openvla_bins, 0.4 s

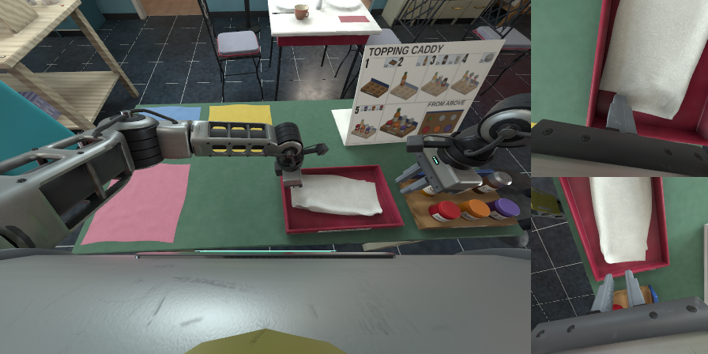R 345 18 437, -7 48 88, -4 -88 47, 20. L 92 16 569, 22 46 86, 1 88 -48, 0. Base. Head 0 62. Camera 531, 0 -47 -88

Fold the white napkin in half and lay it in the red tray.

128 128 128 128 128 128 46 129 122 131 129 130 132 0 128 128 128 128 128
